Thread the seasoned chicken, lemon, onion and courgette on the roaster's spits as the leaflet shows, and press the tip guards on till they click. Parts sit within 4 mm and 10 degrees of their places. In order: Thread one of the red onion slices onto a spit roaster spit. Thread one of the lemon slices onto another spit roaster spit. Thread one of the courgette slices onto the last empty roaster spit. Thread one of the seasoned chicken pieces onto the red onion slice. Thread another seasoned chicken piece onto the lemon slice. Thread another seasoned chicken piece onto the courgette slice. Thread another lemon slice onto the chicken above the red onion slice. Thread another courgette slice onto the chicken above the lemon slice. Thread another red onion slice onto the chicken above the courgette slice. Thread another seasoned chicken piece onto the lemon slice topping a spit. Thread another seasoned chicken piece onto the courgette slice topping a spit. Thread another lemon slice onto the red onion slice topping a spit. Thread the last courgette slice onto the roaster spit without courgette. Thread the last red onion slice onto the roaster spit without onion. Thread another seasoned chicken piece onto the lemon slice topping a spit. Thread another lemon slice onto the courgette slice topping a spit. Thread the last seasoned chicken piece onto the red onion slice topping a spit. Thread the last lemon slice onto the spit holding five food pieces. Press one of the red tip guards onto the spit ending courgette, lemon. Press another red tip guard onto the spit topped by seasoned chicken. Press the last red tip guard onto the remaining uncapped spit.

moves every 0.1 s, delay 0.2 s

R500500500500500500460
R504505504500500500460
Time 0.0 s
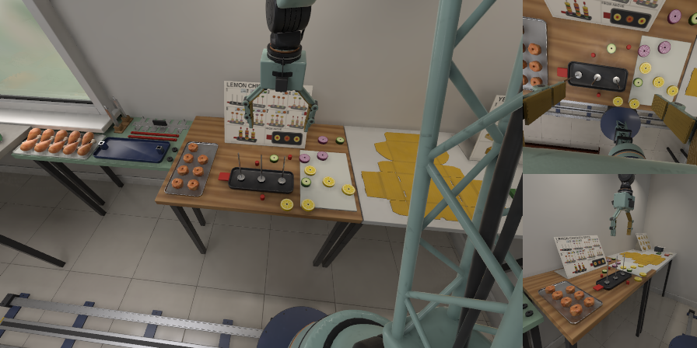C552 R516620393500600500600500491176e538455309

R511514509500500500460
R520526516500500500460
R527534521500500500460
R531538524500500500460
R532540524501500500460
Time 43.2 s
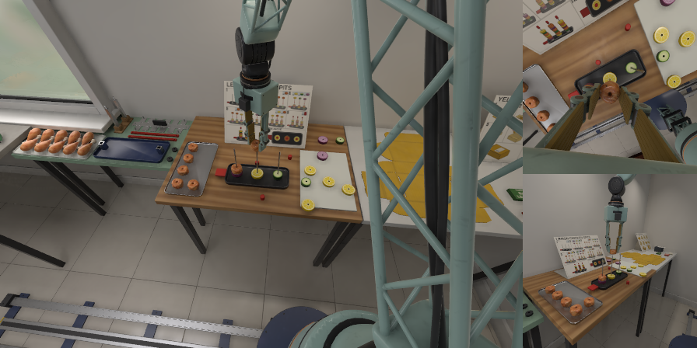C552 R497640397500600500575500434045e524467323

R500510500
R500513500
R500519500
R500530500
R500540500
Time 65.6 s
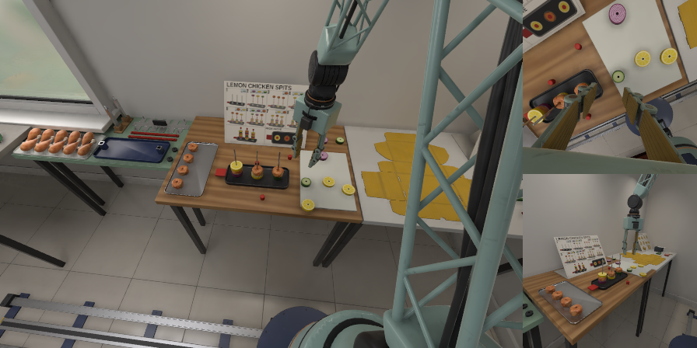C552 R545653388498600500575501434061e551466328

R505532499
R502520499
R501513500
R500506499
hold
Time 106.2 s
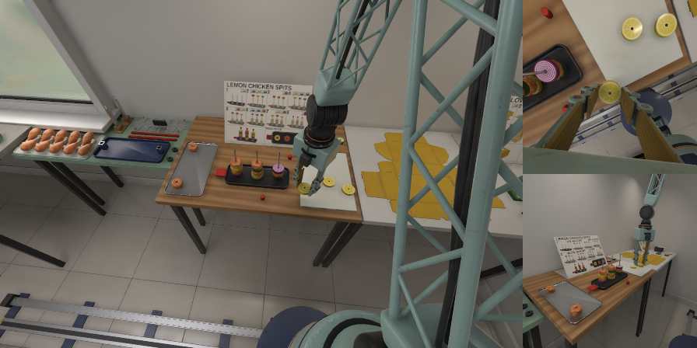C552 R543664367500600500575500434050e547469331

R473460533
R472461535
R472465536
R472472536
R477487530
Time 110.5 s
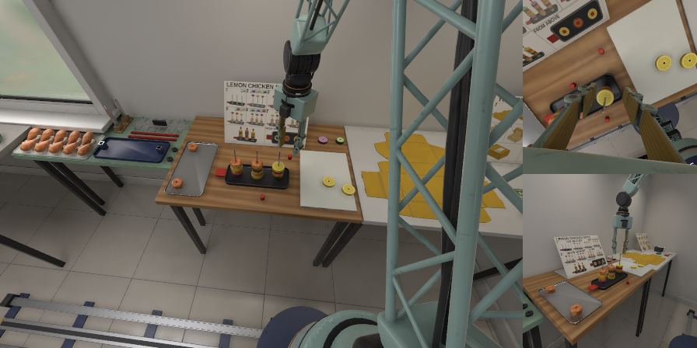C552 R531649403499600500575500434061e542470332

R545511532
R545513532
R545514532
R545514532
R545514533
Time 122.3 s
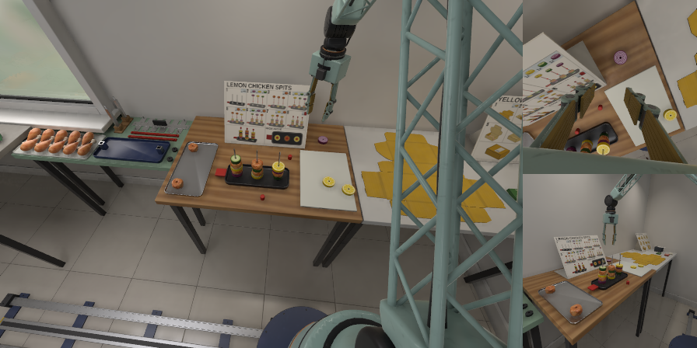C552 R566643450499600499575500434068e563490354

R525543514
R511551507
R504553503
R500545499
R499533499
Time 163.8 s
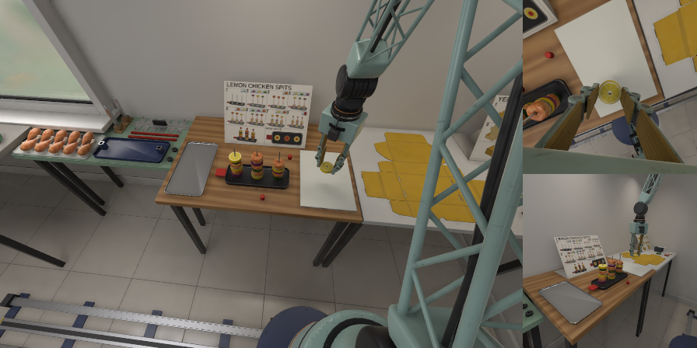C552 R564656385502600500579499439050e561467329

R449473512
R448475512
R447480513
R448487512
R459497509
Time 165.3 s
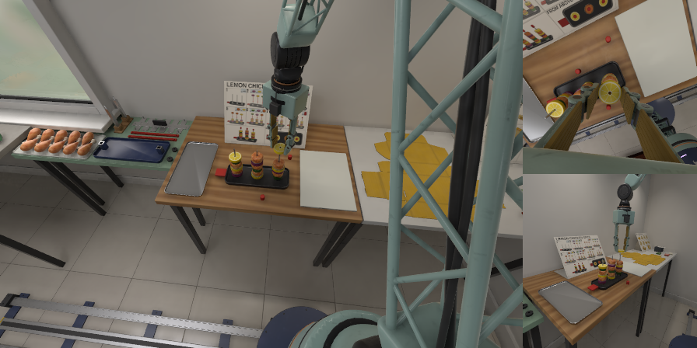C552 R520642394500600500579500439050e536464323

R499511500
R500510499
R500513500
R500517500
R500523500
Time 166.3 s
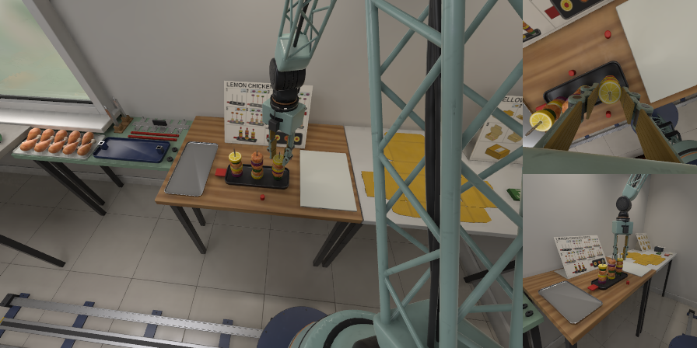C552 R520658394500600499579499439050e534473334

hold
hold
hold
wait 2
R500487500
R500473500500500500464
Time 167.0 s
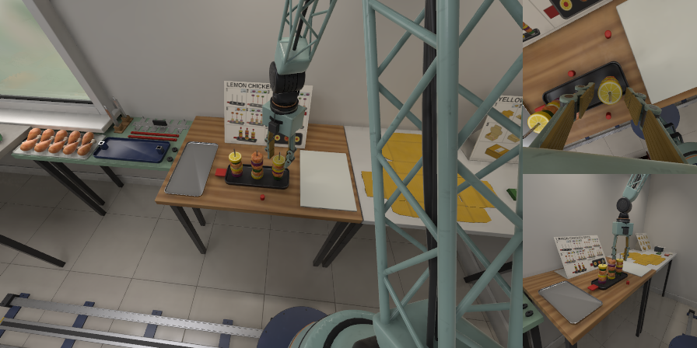C552 R520659394500600500579500439071e533474335

R500457499
R499451501
R495452505499496500500
R488461512499492500500
R479490522499489500500
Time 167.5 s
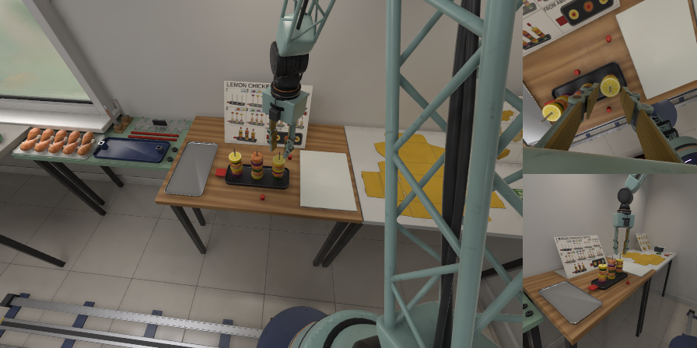C552 R519644395500600501579501439043e536465324

R472517529499486500500
R469536532499484500500
R470540530500483500500
R474542526501482501500
R476547524501483501500
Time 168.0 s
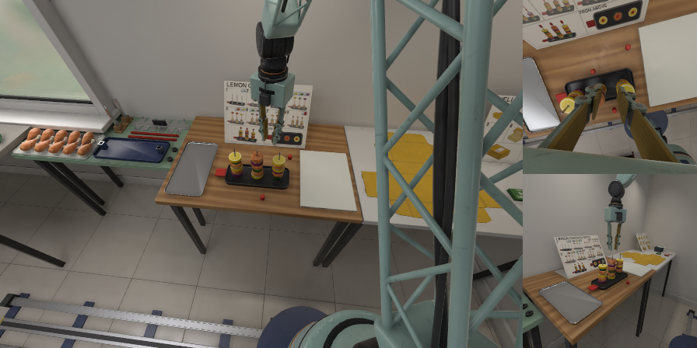C552 R507643407501600499592499460035e528473333

R481549519502485501500
R486549514502486501500
R492541508502490501500
R495531504502494501500
R498519501
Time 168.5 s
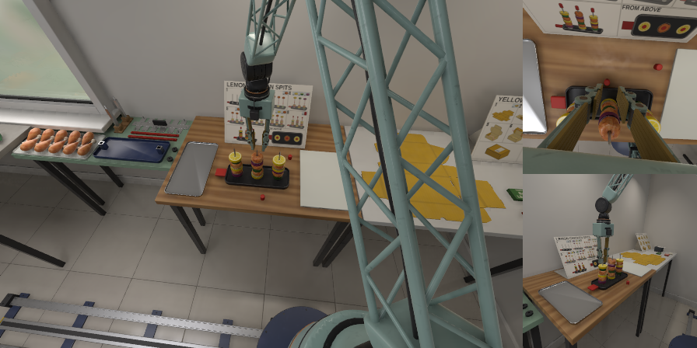C552 R497667417501600498599498487035e519491349

R499512500502499501500
R500506500
hold
hold
hold
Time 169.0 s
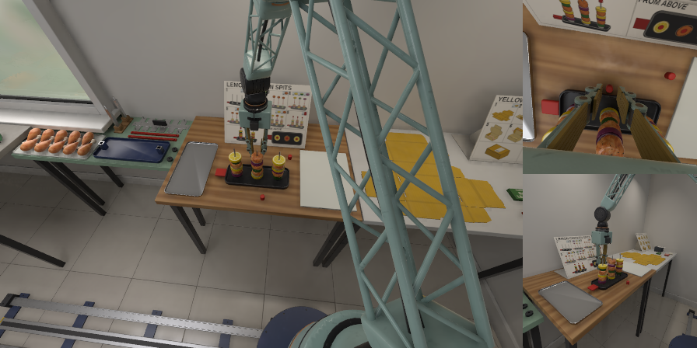C552 R496674418500600499600499491035e518495352

R500509500
R500519500
R500526500
R500525500
R500519501
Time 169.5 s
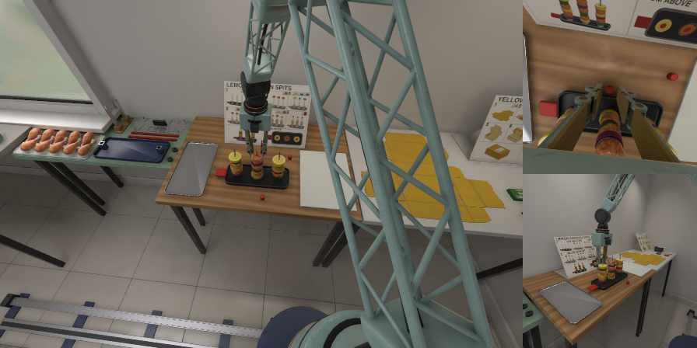C552 R496678418500600500600500491035e517497353

R500513500
hold
R500501500
hold
R500500500500500500476
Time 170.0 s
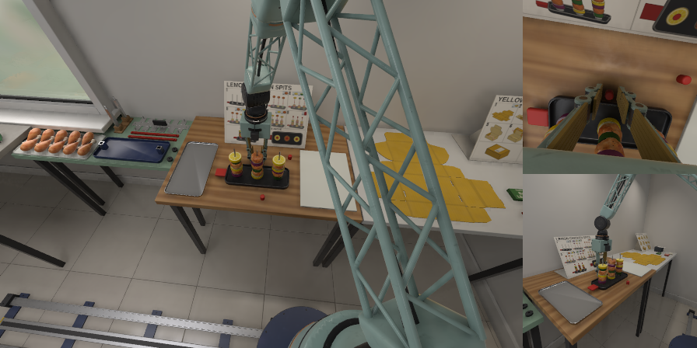C552 R496687418500600500600500491035e516503358

hold
hold
hold
hold
hold
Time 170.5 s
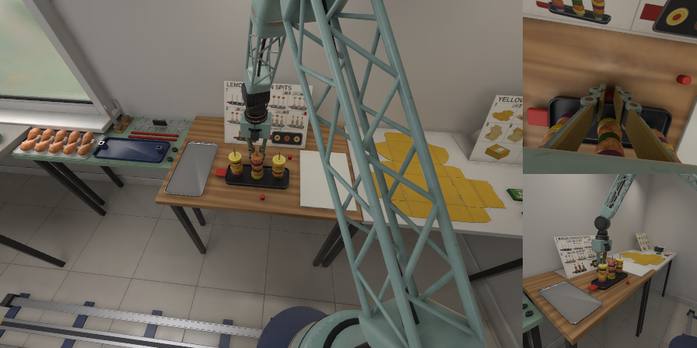C552 R496687418500600500600500491019e516503358

R500488500
R500475499
R497459497
R494453496
R490449492
R487449490
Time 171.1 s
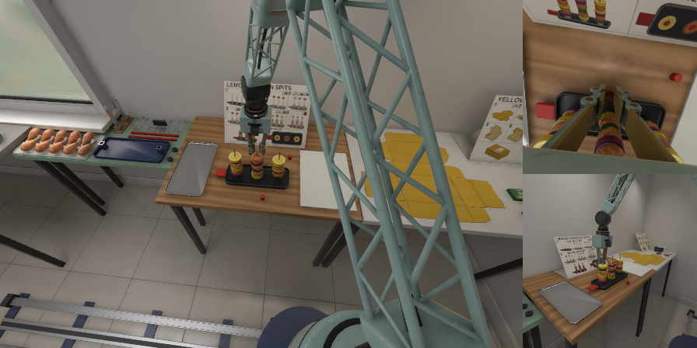C552 R495675417500600501600500491019e517492350

R483451487
R479452485
R476455483
R474457481
R472463479
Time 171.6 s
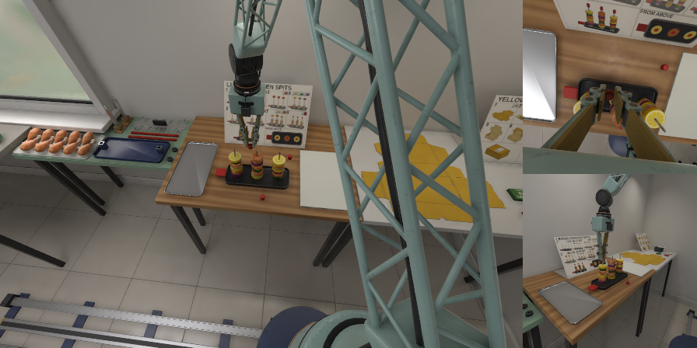C552 R488651412500600501600500491019e517479336

R472472479
R479491485
R488507491
R495513497
R498509499
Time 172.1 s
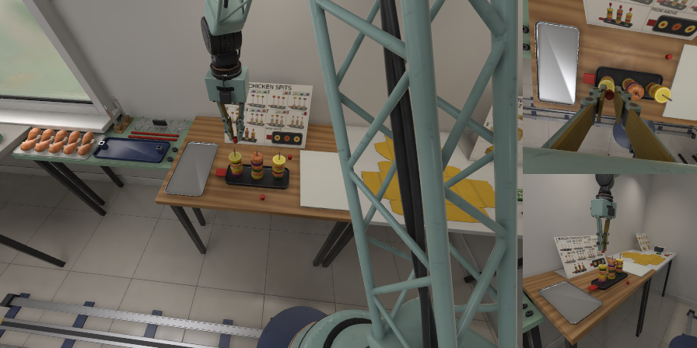C551 R476635402501600501600499491019e513470323

R500505500
R500504500
hold
hold
hold
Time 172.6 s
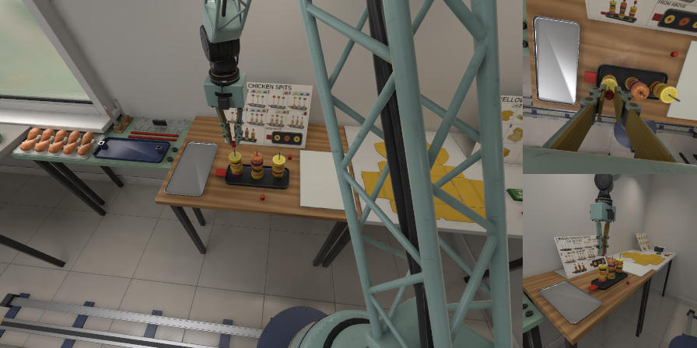C552 R474640400500600500600500491019e511472325

R500504500
R500507500
R500509500
R500508499
R500509500
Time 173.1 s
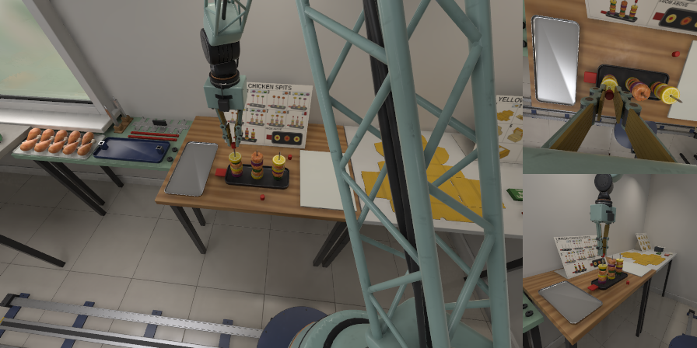C552 R474642400500600500600500491019e511473326

R500511500
R500511500
R500509500
R500507500
R500506500
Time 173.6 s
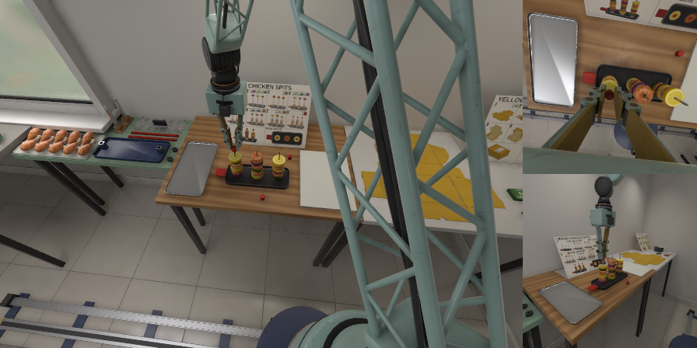C551 R474646400500600500600500491019e510475329

R500504500
R500502500
R500500500
R500499500
R500498500
hold
hold
R500500500
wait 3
R500500500500500500515
hold
hold
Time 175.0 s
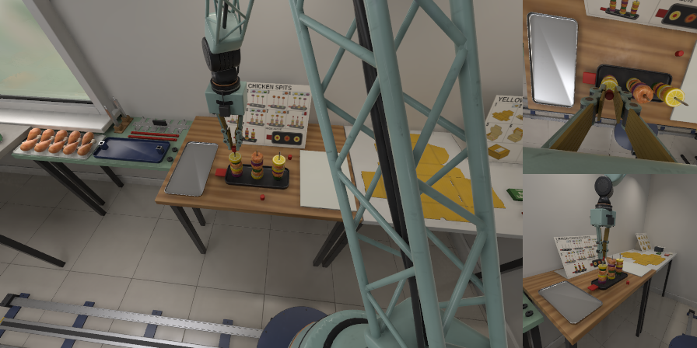C552 R474646400500600500600500491019e510475328

hold
R500495500
R501483499
R506476493
R518481479
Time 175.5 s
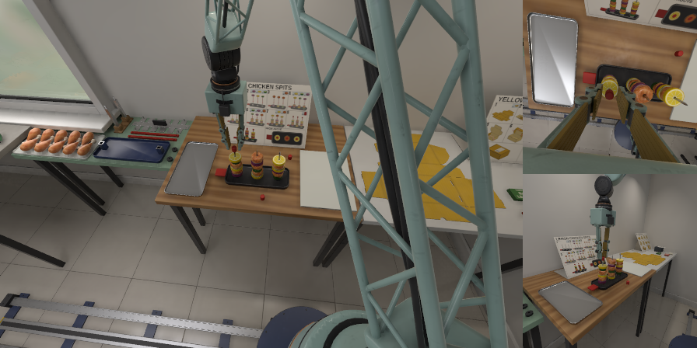C552 R474644400500600500600500491034e510475328

R528495468
R532510462
R532522462
R531529463
R530531465
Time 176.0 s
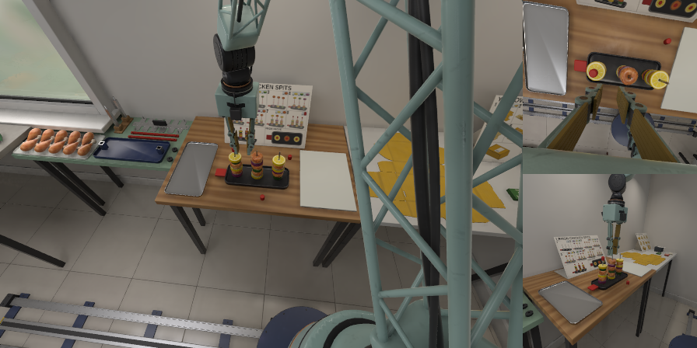C552 R486641387499600501600501491034e517466319

R528534467
R525538471
R520542477
R513542485
R506535492
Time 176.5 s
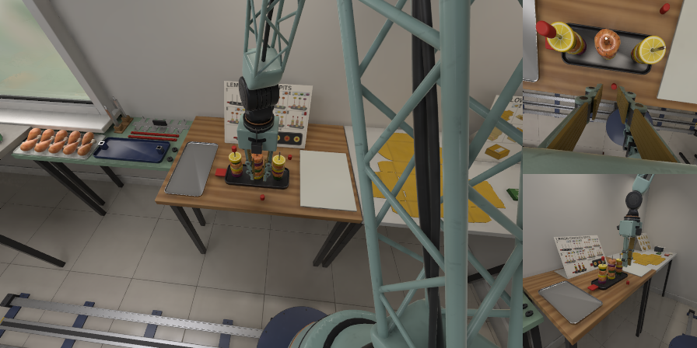C552 R500659370499600501600501491034e520467322

R502525497
R500515500
R500509501
hold
R500501500
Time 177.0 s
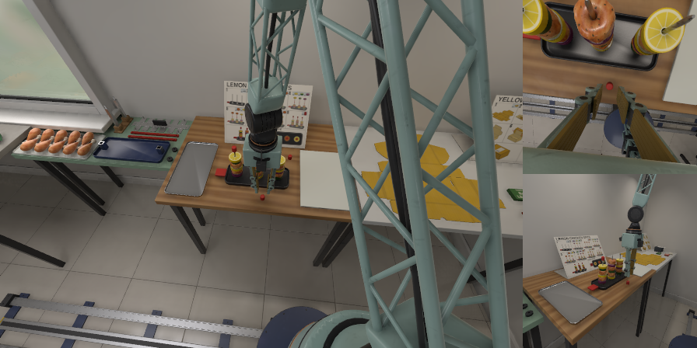C552 R503674367500600500600500491034e517477333

hold
hold
R500510499
R500520499
R499526500
R499523500
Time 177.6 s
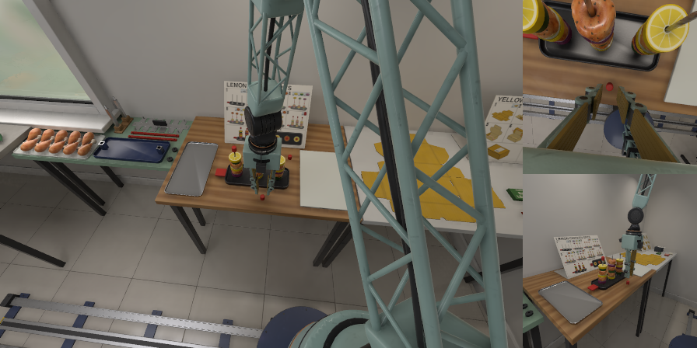C551 R503677367500600500600500491034e516479335

R500518500
R500513500
hold
R500501500
hold
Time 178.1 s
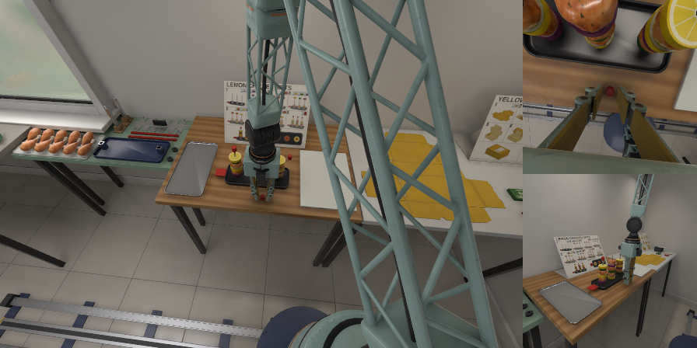C552 R503687367500600499600500491034e512487343

R500500500500500500477
hold
R500500500
hold
hold
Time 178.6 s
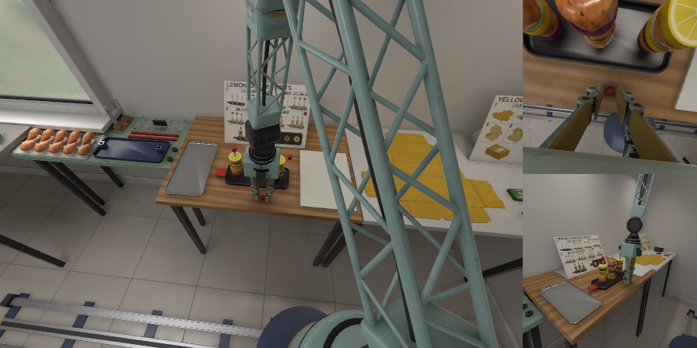C552 R503687367500600500600500491022e512487343

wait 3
R500489500
R500476501
R500461502
R499454505500500500500
R498450508
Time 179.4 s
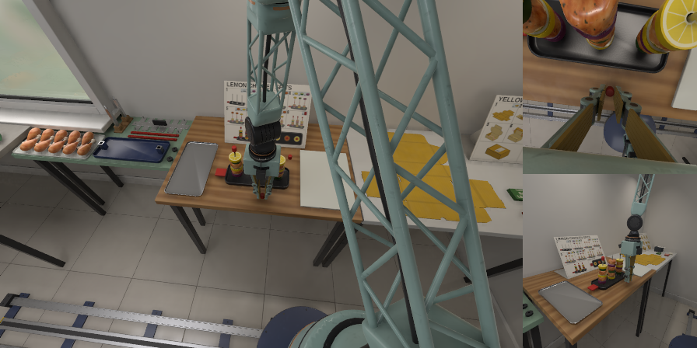C552 R503682367500600500600500491019e514483340

R498450513
R497453520
R495455525
R493459531
R493463536
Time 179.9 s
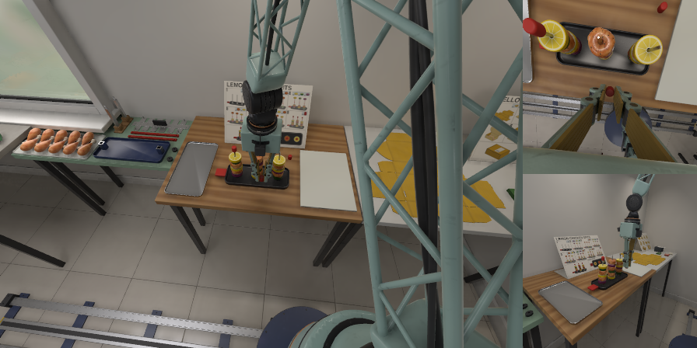C552 R502657373500600501600500491019e521467323

R493470538
R493476536
R494487529
R496496521
R498504512
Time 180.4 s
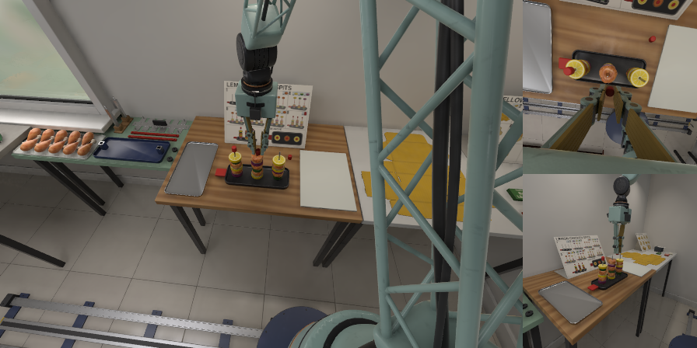C552 R498639390500600499600500491019e525464319

R499506505
R499505502
R500503501
R500501500
hold
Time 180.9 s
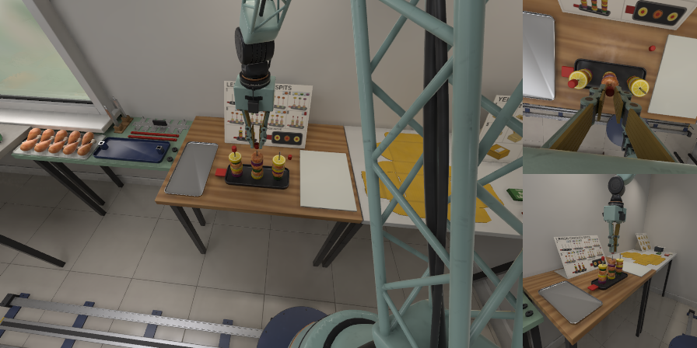C552 R497640396500600500600500491019e524467323

hold
R500504499
R500507499
R500509499
R500508499
R500509500
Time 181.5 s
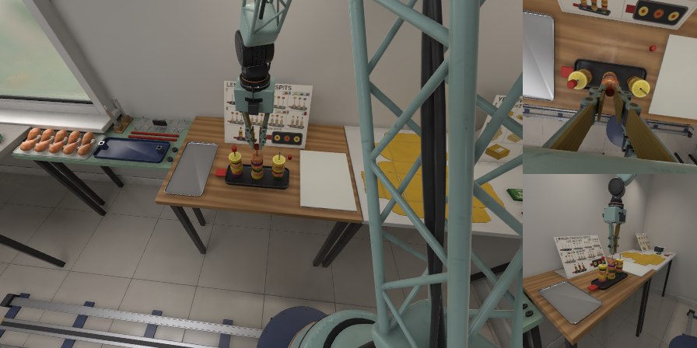C552 R497641396500600500600500491019e523467324

R500511500
R500511500
R500509500
R500506500
hold
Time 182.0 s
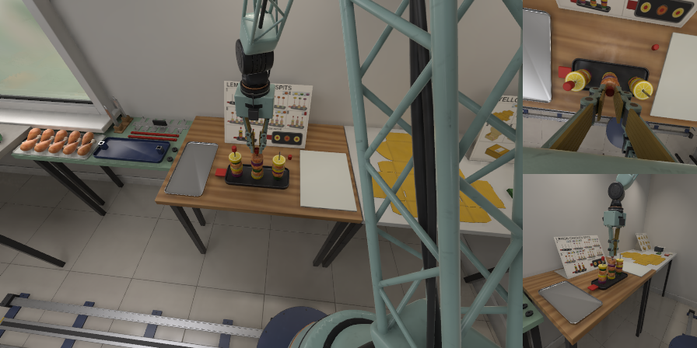C552 R497646396500600500600500491019e522470327

R500504500
R500502500
R500500500
R500499500
R500498500
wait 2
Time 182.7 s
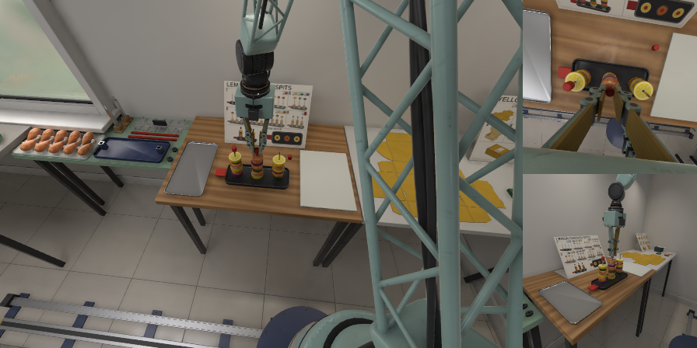C552 R497646396500600500600500491019e522470326

R500500500
hold
hold
hold
R500500500500500500515
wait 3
R500495500
R501481500
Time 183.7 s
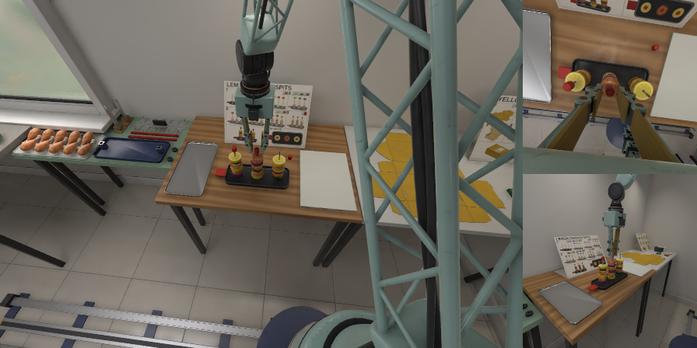C552 R497646396500600500600500491034e522470326

R507472504
R520474515
R532490525
R538511530
R538528529
